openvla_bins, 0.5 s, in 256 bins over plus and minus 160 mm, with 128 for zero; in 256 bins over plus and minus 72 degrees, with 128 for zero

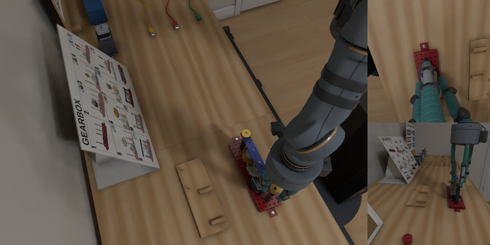R 229 164 756, 5 49 87, -59 72 -37, 35. Base. Camera 868, -5 -49 -87

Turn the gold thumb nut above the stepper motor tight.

128 128 128 123 78 40 70 128 128 128
